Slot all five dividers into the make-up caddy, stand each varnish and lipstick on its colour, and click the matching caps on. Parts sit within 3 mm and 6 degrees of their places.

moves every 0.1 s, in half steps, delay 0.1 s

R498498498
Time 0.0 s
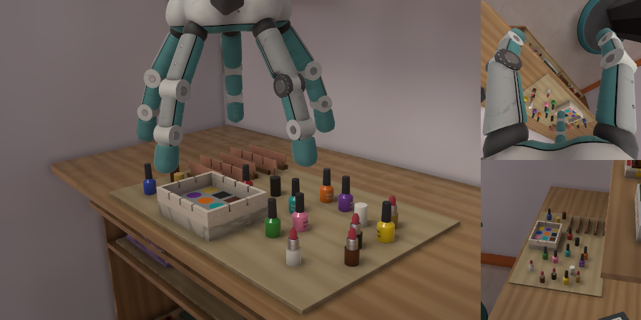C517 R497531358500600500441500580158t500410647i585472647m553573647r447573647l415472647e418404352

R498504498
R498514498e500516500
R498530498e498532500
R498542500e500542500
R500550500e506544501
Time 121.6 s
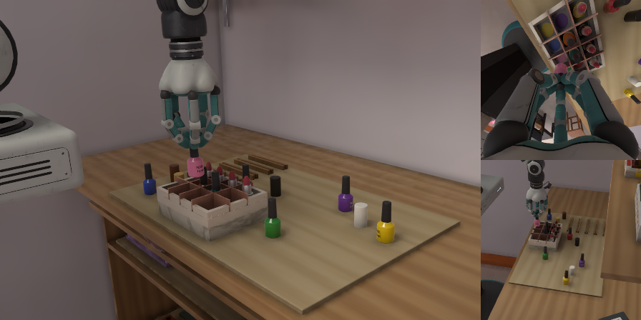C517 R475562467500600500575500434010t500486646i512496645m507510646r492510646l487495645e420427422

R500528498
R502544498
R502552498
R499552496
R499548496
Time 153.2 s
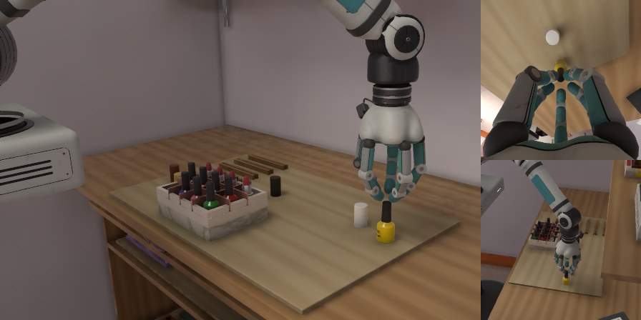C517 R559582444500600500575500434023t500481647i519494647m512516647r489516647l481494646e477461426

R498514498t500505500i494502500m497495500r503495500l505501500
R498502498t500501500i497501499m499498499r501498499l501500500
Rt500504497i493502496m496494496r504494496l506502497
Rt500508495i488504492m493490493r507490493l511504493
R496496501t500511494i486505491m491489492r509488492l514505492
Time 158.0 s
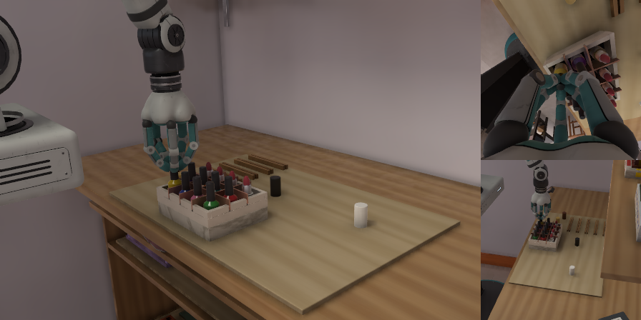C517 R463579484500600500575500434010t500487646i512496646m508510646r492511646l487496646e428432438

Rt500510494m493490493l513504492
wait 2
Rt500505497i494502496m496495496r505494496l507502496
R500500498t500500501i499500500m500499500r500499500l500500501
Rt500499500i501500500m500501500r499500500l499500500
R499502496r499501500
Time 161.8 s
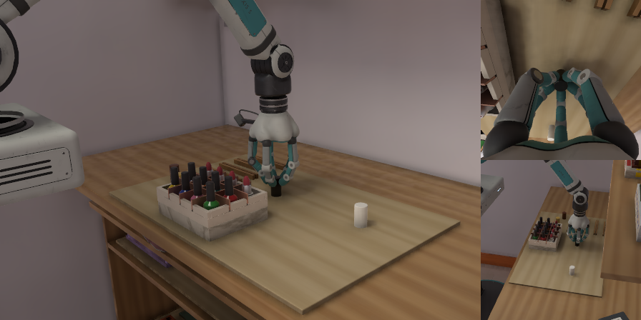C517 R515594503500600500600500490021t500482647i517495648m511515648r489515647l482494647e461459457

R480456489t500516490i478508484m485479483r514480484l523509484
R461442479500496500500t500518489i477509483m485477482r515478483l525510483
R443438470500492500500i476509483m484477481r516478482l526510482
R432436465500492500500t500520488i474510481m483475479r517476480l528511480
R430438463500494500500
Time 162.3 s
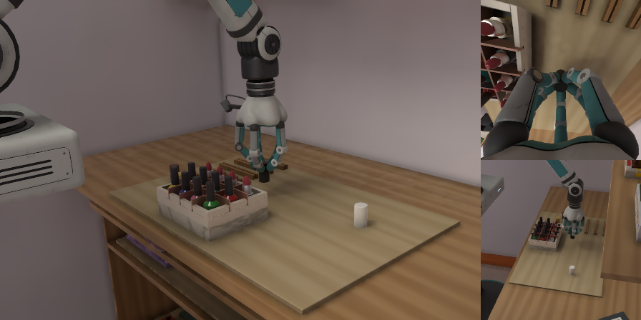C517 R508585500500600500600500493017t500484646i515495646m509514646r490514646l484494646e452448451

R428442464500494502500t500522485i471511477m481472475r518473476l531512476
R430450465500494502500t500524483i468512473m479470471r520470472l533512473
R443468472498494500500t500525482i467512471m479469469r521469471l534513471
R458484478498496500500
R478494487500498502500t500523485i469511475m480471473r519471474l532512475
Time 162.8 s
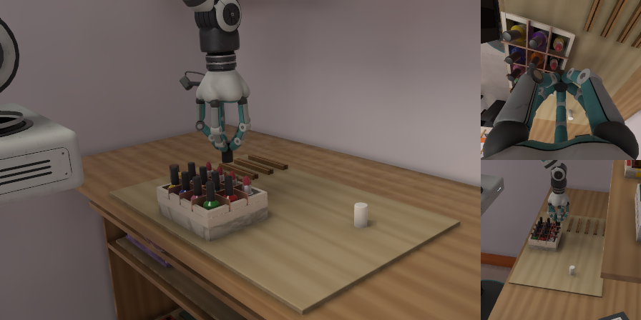C517 R488569490501600500600499500017t500485645i515495645m509514646r491514646l484495646e436435440

Rt500518489i476510482m484476480r515476481l526511481
Rm484475480
hold
R500500498
R497506496
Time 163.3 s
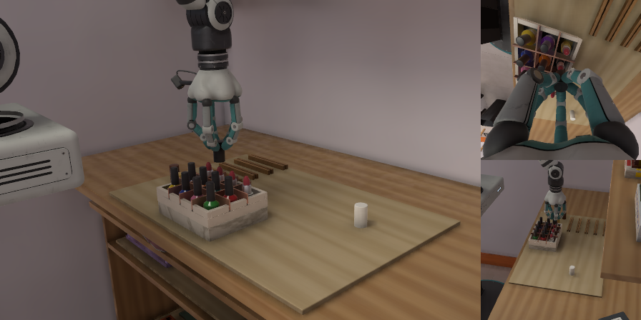C517 R485569489500600500600500501017t500484646i515495646m509514646r490514646l484495646e434434438

R497516496
R500524498
R500526498
R500526498
R499524496
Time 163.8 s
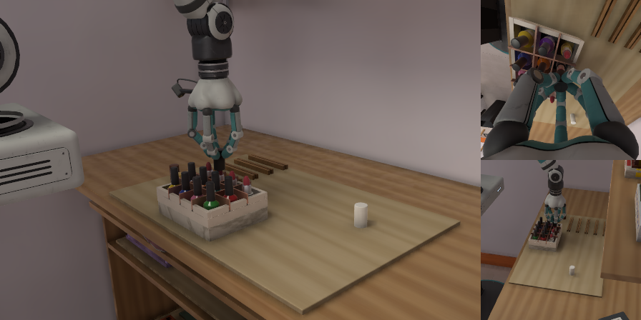C517 R485574489500600500600500501017t500484646i515495646m509514646r490514646l484495646e437435441

R499520496
R499516496l525512482
R500512498
R500510498
hold
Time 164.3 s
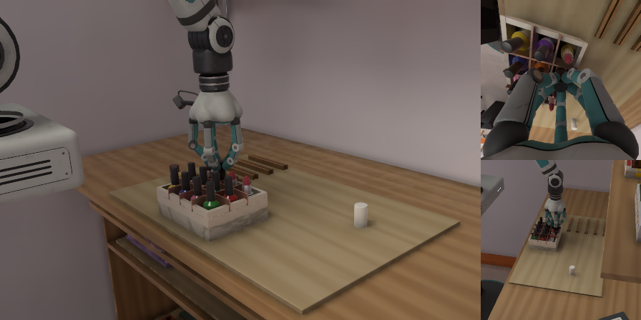C517 R485580489500600500600500501017t500484646i515495646m509514646r490514646l484495646e440438444

R499500496
Rt500518489i476511482r514475481
Rt500519488i474512481m483474478r515474479l527512480
R500502498t500523484i470513475m480470472r518470473l532514474
R500506498t500525482i467514471m478468468r520468469l534515470
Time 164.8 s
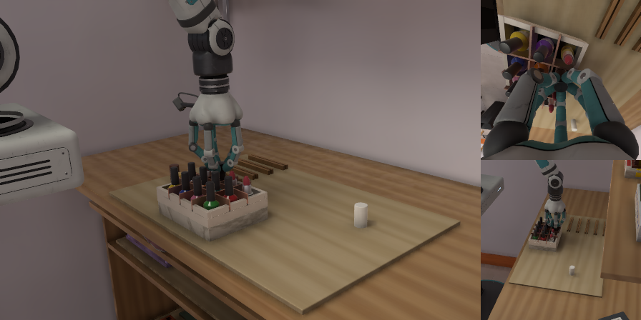C517 R485580489500600500600500501017t500484646i515495646m509514646r490514646l484495646e440438444

R499512496
R499516496
R499520496t500525482i466514470m478467466r521467468l535515469
R499522496t500527481i465511469m477467467r522468468l537512469
R497526496
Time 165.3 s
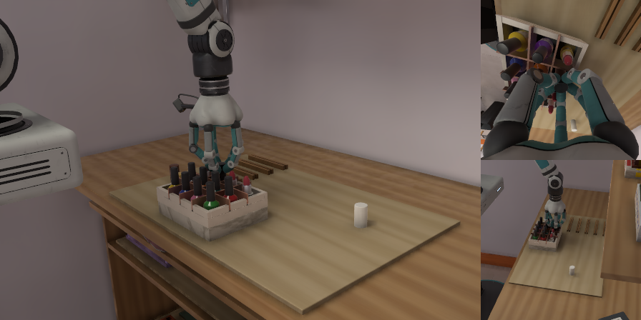C517 R485581489500600501600500501017t500485645i515495645m509514646r490514645l484495645e441438445

hold
R499524496
R499516496
R497508496
R497500496
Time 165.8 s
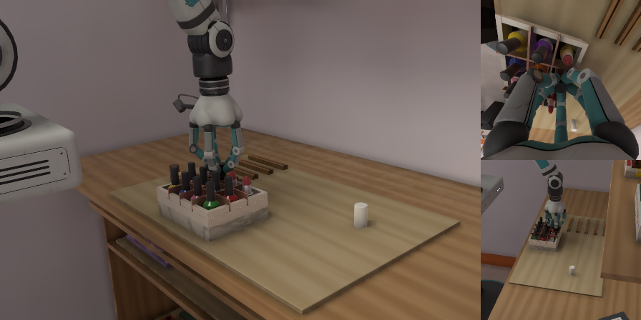C517 R485581489501600501600499501016t500485645i514495645m509514646r491514645l485495645e441438445

R499494496
R499486496
R499480496t500523484i470510476m481472474r519473475l531511475
R497484496t500519487i474509481m483475479r516476480l527509480
hold
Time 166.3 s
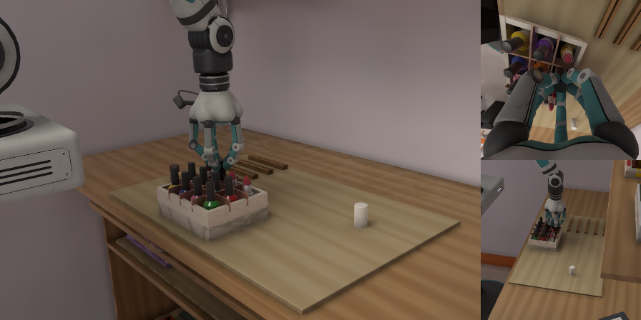C517 R485579489500600500600500501017t500485645i515495645m509514646r491514645l484494645e439437443

R500498498
hold
hold
R501502496t500518489i476509483m484478482r515479483l525509483
R501506496t500514492i481507487m487482487r512483488l520507487
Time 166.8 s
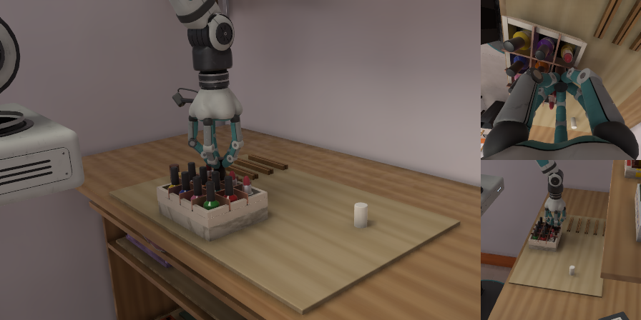C517 R485578489500600500600500501017t500484645i515494645m509514646r491514645l484494645e439437443

R501508496t500511494i484506490m490485490r510486491l516506490
R499508496t500509495i487505492m491487491r508488492l514505492
R499506496t500508496i489504494m492489493r507489494l512504494
Rt500507496i490504494m493490493r506491494l511504494
Rt500507497i491503495m494491495r505492495l510504495
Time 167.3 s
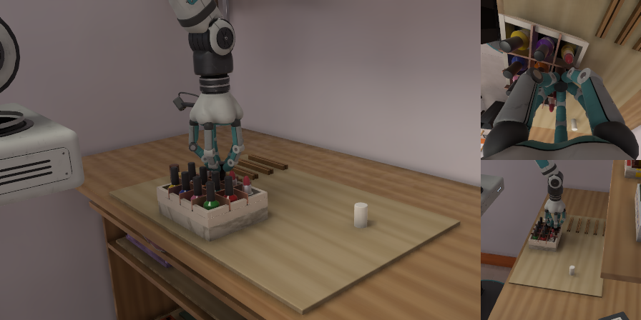C517 R485580488500600500600500501018t500483646i516494646m510514646r490514646l484494646e440438444

R500498498t500506497m494492495l509503495
Rt500505498i494502497m496494497r504494497l507502497
Rt500502499i498501499m498498499r501498499l502501499
R500500498t500500499i500501500m500500499r500501500l500501500
Rt500499500i501500500m500500499l499500500
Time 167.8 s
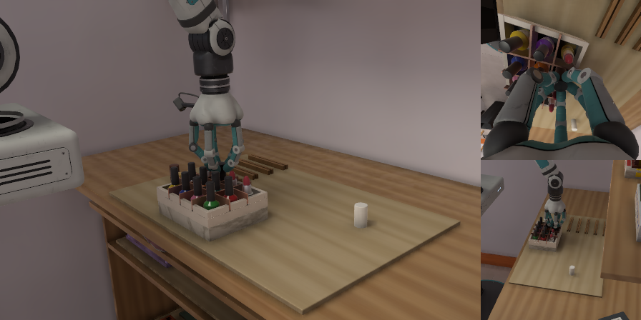C517 R486581488500600500600500501019t500483646i516494646m510514647r490515647l483494646e440438444

R499502496m500501500r500501500
Rt500499500m500501500r499500500l499499500
Rt500497500i503499500m502502500r498502500l497499500
R500496498t500494500i505498500m504505500r497504500l495498500
R500492498t500495500i505498500m503504500r497503500l496499500
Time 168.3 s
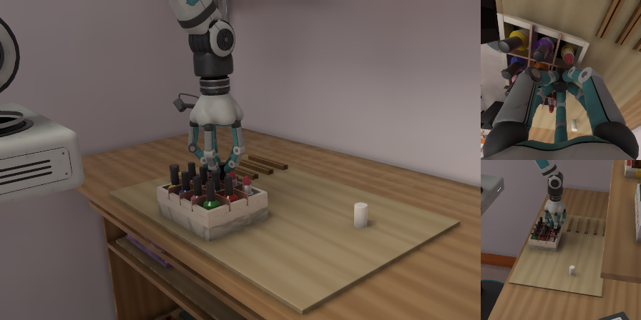C517 R486581488500600500600500501023t500481646i518494646m511516647r489516647l481493647e441438444

R498476500500498500500i503499500
R493462505500496500500
R476464532500486500500
R456478563500476500500
R446490578500470500500
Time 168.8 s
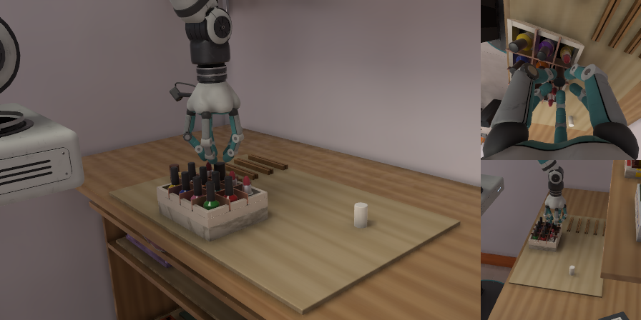C517 R484575490500600500600500504033t500476646i522492646m514520647r486519647l477492647e437436442

R445496580500470500500
R444498579500470500500
R446500578502470502500
R446506578502470502500
R446514576500470500500
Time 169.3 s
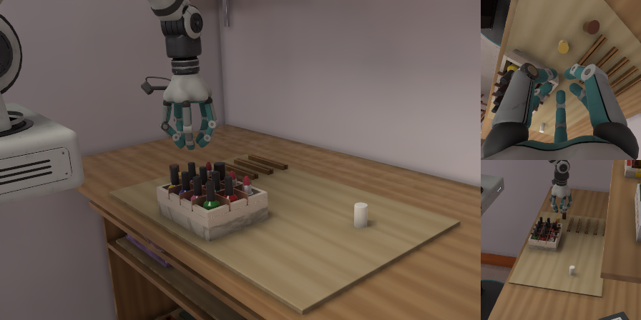C517 R469574512501600499595500531033t500476646i523492646m514520647r486519647l477492647e431439452

R449530572500470500500
R456542563502472502500
R471548540502480502500
R486546518502486500500
R494528503
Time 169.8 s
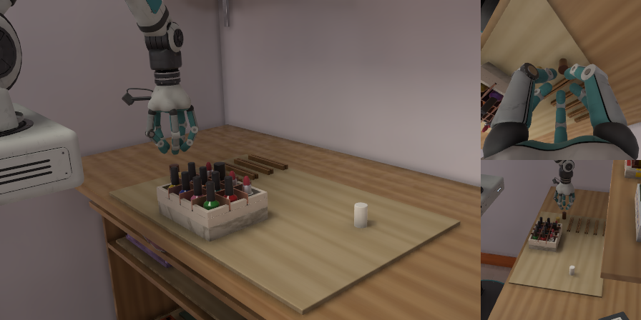C517 R456583533500600499582500557033t500476646i523492646m514520647r486519647l477492647e429447466

hold
R499498496
hold
R500502498t500501500i499501500m499498500r501498500l502501500
R500522498t500505500i496502500m497495500r503496500l505502500
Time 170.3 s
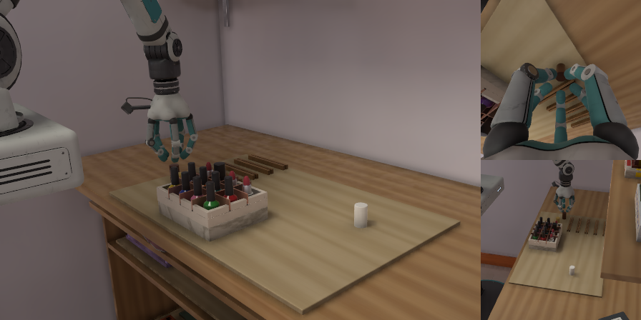C517 R455587533500600500580500559033t500476646i523492646m514520647r486519647l477492647e430449469

R500542498t500508500i493503500m495493500r503496500
R500534498i496502501m497495500r504496500l505502500
R499516496t500504500i495502500m497495500r504495500l505502500
R499504496t500501500i499500499m499498499r501499499l502501499
Rt500512493i484505490m489485489r510486490l516505490
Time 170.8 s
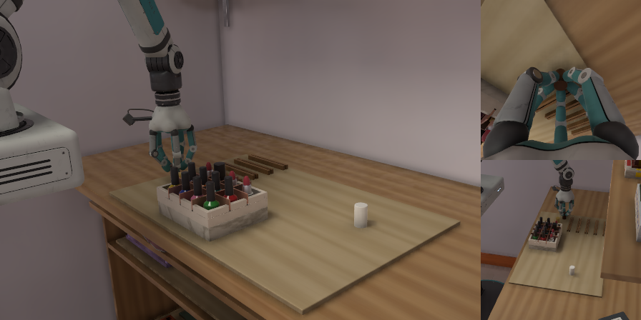C517 R455594534500600500580500559021t500482647i518494647m511515647r489516647l482494647e431453472

Rt500522486i471509479m481475477r518475478l529509478
R499496496t500526481i467511473m478471471r521471472l534511472
R503478492500498500500t500526481i467511472m478470470r521471471l535511471
R510458482500494500500t500527481i466511471m477470469r523470469l537511469
R521444465500490500500t500527481m476469468r523469468l537510468
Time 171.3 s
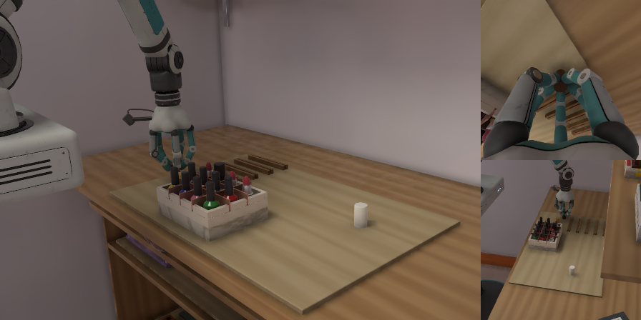C517 R455594533500600500580500560017t500484645i515496645m510513646r490514646l483495646e431452471

R535440445500486500500l538510468
R545446433500486500500t500527480m476469467
R549452429500484500500
R548458427500484500500
R548462425500484500500
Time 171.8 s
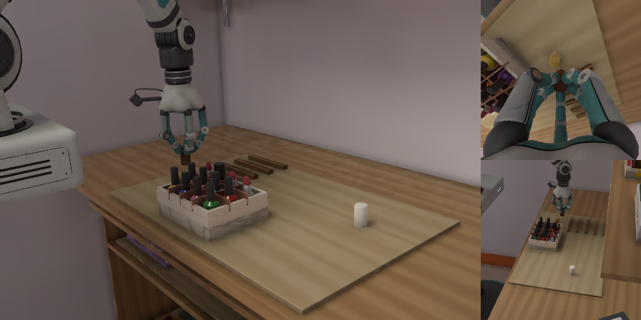C517 R464580521500600500573500568017t500484645i514496645m510513646r490513646l484495646e432441457

R550466422498484500500
R552468422498484500500
R554472422500484500500
R551476420500484498500
R551480420498484498500m475470467r524469467l538509467
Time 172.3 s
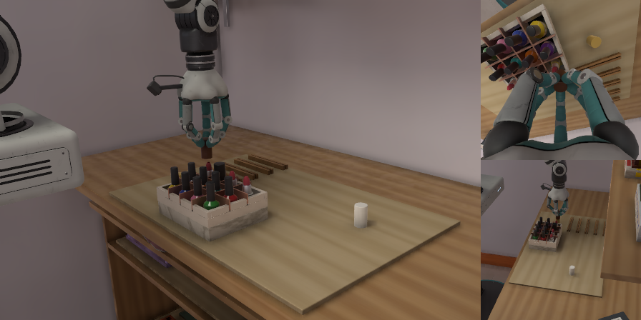C517 R480570498499600501560500580017t500484645i514496645m510513646r490513646l484495646e434435442

R550486424498486500500
R538500442500488500500
R525512460500492498500
R513510478
hold
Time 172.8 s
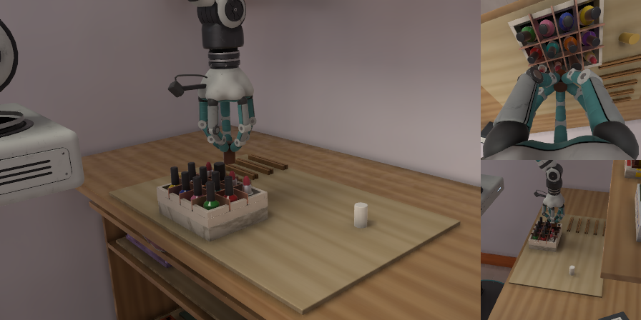C517 R491568482500600501550500586017t500484645i514496645m509513646r489513646l484495646e436433435

hold
hold
R498500498500498500500i466510472
hold
R500508498
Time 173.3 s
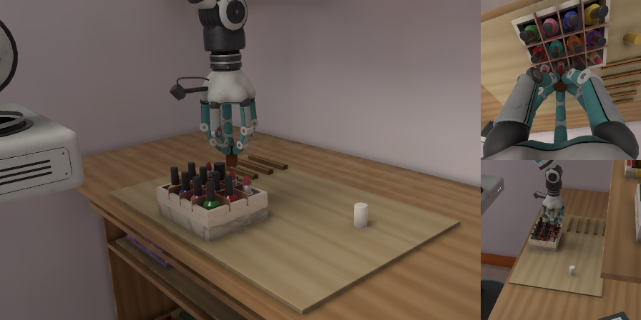C517 R492569480500600500549500587017t500484645i514496645m509513646r489513646l484495646e436433435

R500516498
R500524498
R499526496
R497526496i467509473m475470467
R497524496
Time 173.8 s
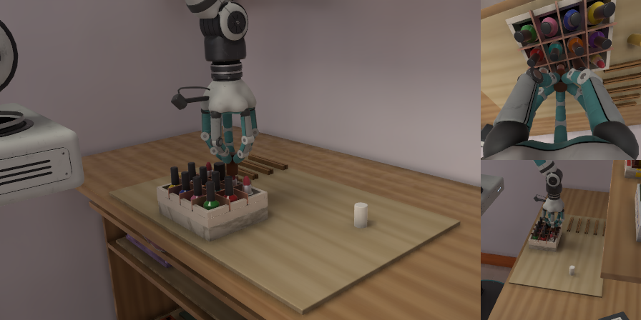C517 R492574481500600500549500587017t500484645i514496645m509513646r489513646l484495646e439435438

R500520498
R500518498
R500512498
R499508496
R499504496
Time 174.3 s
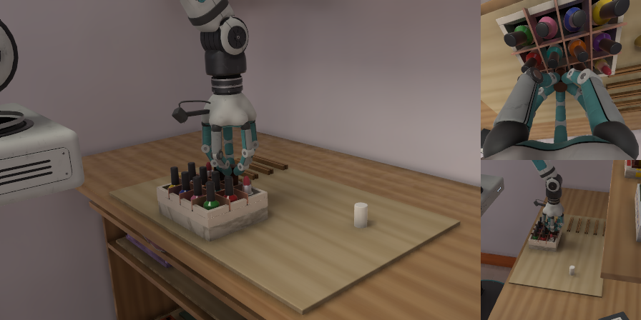C517 R492580481500600500549500587017t500484645i514496645m509513646r489513646l484495646e443437440

hold
hold
R500506498
R500512498
R500516498i467509474m474471468r525469466
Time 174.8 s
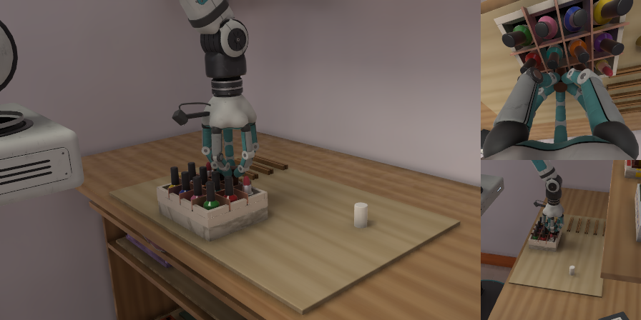C517 R492581481500600500549500587016t500484645i514496645m509513646r490513646l484495646e443438441

R499520496
R497524496i465511469m477468467r523469468l537512468
R497526496
R499526496
hold
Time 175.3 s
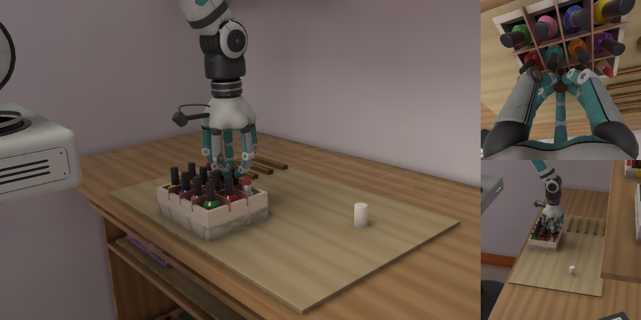C517 R492581481501600500549499587016t500485645i514496644m510512645r489513645l484496645e444438441

R497518496
R497510496
R500502498
R499494496
R499486496
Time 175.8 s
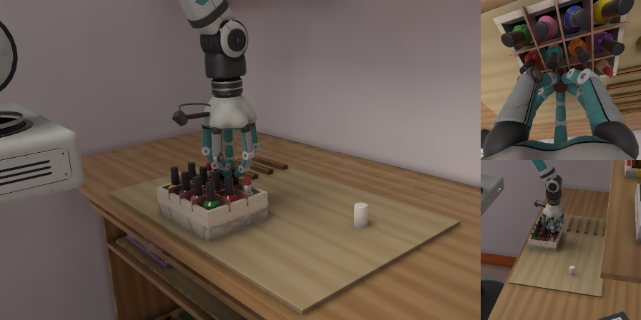C517 R492581481500600500549500587016t500485645i514496644m510512645r490514646l484496645e443438441

R498480498
R498486498
hold
hold
R501502496t500525483i467510473m478471471r522471471l535510472
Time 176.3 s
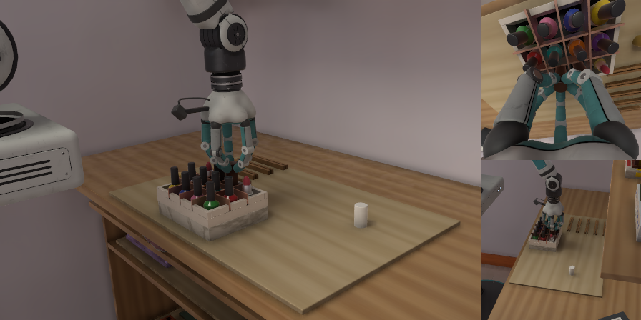C517 R492578481500600500549500587016t500485645i514496644m510512645r490514646l484496645e442437440

R501506496t500519488i474508481m482476479r518476479l529508479
R501508496t500515491i479507486m485480484r515480485l524506485
R502508498t500513493i482506489m487484488r512484488l520506488
R500506498t500511494i484505491m489486490r510486490l517505490
Rt500510495i486505492m490488491r509487491l515505491
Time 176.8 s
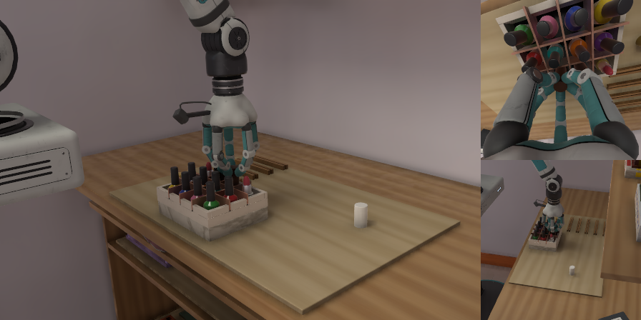C517 R492580480500600500549500587018t500483646i515495645m510513646r489514646l483495646e443438440

Rt500509495i487504492m491489492r508489492l514505492
Ri488504493m492490493r508490493l513504493
Rt500506497i491503495m494492495r506492495l510503495
Rt500502499i497501498m498497498r502497498l503501498
R499500496t500499500i500499500m500499500r500499500l499500500
R499502496m500501500r499500500
Rt500499500i501500500r500501500
R500502498m500501500r500501500l499500500
Rt500497500i503500500m502502500r499502500l497499500
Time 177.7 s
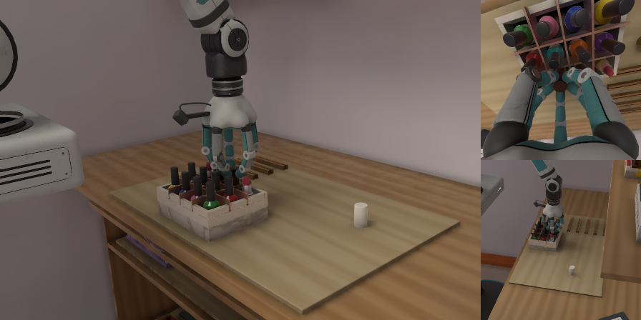C517 R492581480500600500549500587021t500481646i516494646m511514647r488515647l481494647e443438441

R499498496t500495500i506498500m504505500r497504500l495498500
R499492496t500495500m503505500l496498500
R500474498t500497500l498499500
R505462495i502499501r500501500
R534466485
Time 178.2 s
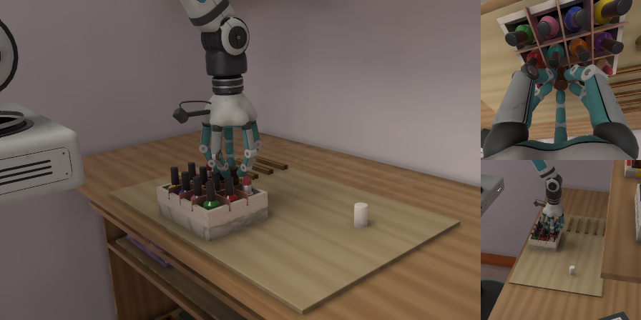C517 R492579480500600500549500587032t500476646i522493646m514519647r485519647l477493647e442437440

R567478472
R584490468
R590496465
R590498465
R590498463
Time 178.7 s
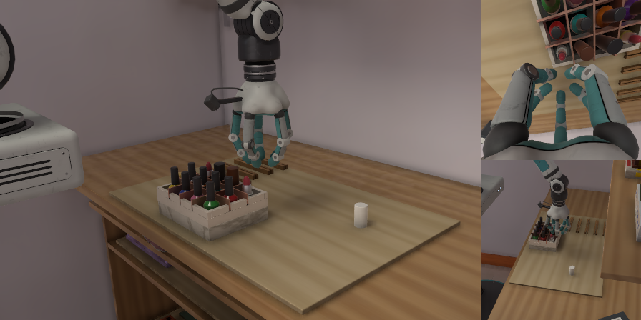C517 R507574475500600500549500587033t500476646i523492647m515520647r486519647l477493647e448439436

R590500463
R590504465
R588510465
R586516466
R580528469
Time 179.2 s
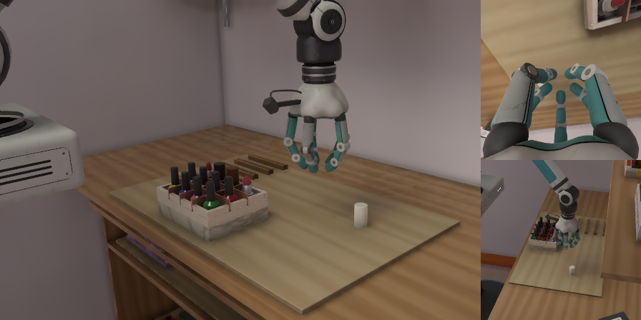C517 R535575465500600500549500587033t500476646i523492647m515520647r486519647l477493647e462448434

R571540472
R548548481
R523546491
R506526497
hold
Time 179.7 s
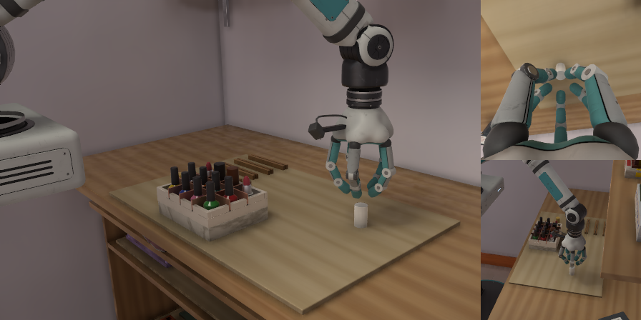C517 R551585459499600500549500587033t500476646i523492647m515520647r486519647l477493647e475461434

hold
hold
hold
hold
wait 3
R498522500t500503500i496501500m498497500r502497500l503501500
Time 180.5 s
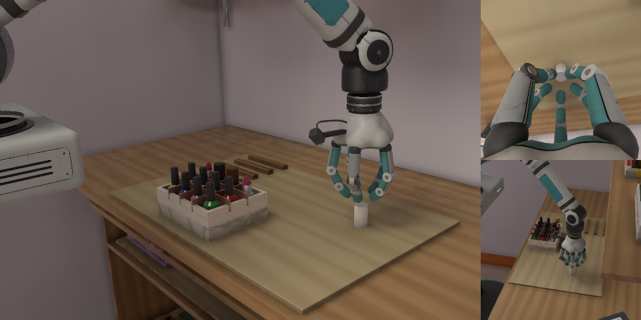C517 R551587459500600500549500587033t500476646i523492647m515520647r486519647l477493647e475461434

R498544500t500506500i493502500m496494500r504494500l507502500
R498538498t500509500i495502500m494492500r503496500l510503500
R498516498t500504501i494502500m497496500r503496500l505501500
R498504498t500500501i494502500m498498500r503496500l503501500
Rt500510494i484505491m490486490r510487491l516505490
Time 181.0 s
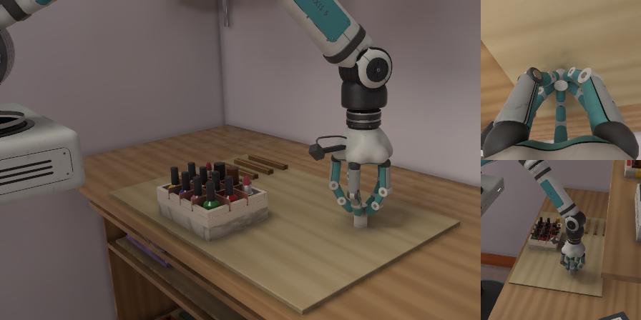C517 R551594459500600500549500587021t500482647i518494647m511515648r489515647l483495648e478465435

Rt500521486i472509478m482475478r518476479l529509478
R496498499t500524483i468511472m479472473r520473473l533511473
R484478502i469511475m480474476r519474476l532510475
R467458507t500524483i468512473m479472472r520472473l534509472
R439448513t500525481i466512470m478470469r522470469l536509469
